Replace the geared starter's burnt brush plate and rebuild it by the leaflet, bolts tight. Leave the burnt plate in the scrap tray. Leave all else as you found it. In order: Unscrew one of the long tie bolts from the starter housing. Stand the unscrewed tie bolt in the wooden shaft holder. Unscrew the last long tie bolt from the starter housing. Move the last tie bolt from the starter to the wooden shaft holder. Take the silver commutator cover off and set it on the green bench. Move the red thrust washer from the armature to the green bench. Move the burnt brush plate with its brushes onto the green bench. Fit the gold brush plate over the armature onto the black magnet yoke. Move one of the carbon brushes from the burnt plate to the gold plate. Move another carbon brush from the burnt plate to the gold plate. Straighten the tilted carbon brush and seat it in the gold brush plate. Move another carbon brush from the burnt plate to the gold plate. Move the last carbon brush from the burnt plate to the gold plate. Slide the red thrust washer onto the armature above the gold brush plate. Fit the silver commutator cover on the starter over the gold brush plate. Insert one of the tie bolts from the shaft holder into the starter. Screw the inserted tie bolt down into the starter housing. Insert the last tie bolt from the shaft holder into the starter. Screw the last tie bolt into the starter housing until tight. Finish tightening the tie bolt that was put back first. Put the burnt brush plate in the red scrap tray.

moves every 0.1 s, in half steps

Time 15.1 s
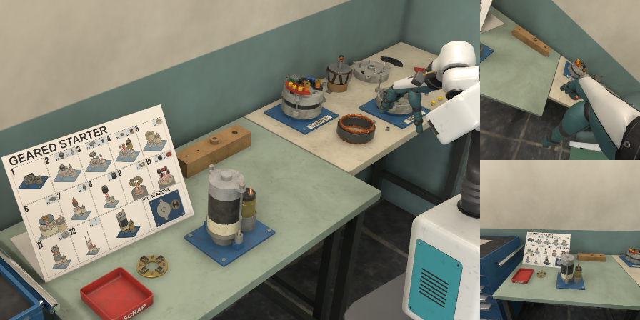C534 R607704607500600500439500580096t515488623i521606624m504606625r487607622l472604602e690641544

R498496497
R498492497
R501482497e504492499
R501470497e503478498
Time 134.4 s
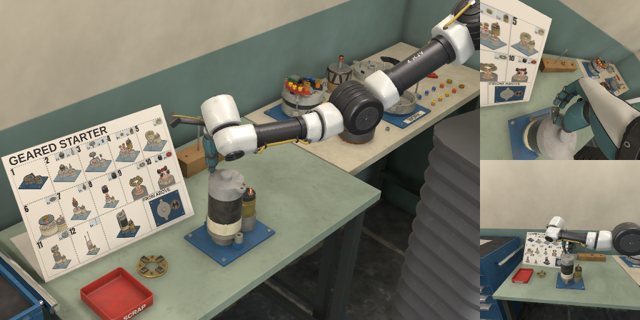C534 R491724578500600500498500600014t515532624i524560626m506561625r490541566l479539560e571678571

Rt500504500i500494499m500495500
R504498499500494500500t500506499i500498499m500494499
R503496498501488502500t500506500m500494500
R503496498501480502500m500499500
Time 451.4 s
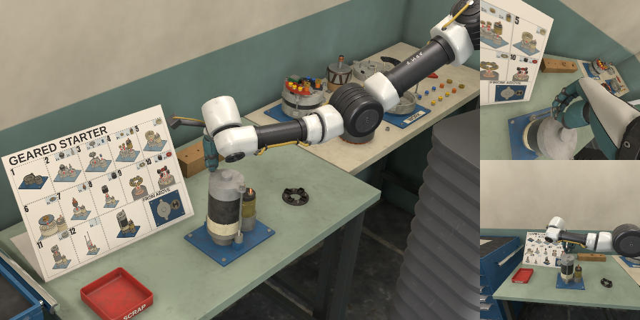C534 R492725578500600500495500600003t514538624i524556626m506555626r490543556l478542551e571679571

R501490502501488502500t500497500i500503500m500503500
R501492502500480500500t500495500i500505500m500505500
R506498501500470500500t501495500i500505500m500506500r500498503l500498504
R506500501500458500500r500497504l500499503
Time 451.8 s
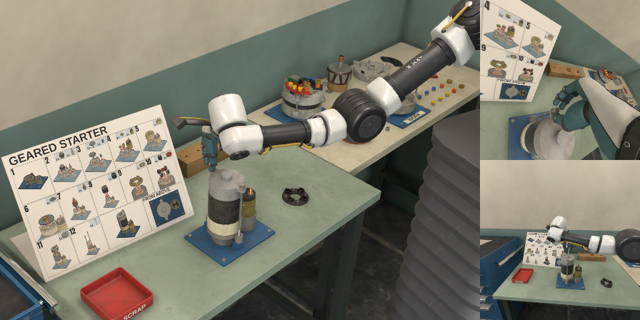C534 R491724578500600500479500598014t515533624i524561625m506561626r490542558l478541552e574684573

R504498499500434500500t501498500m500502499r500498506l501498506
R504496499500410500500
R506498501500396500500i499500500r500500503l500500503
R506498501500388500500r500500502l500500502
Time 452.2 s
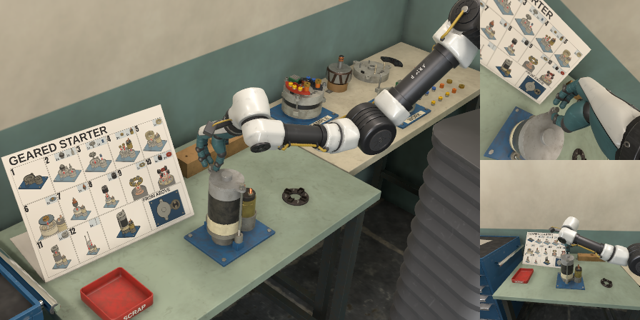C534 R492724578500600500425500567015t515532624i524562625m506562625r490540563l478540557e583697582

R503496501500388500500r500500502l500500502
R503496501500386500500r500500502
R503496501500388500500r500500502
R503496501500388500500
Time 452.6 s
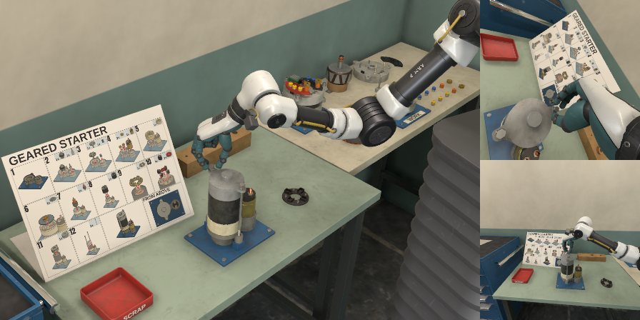C534 R492724579500600501400500494015t515532624i523562625m506562625r490540565l478539559e588703600

R502496499500386500500l500500501
R502496499499388498500
R500496500497392499500
R500496500497396499500
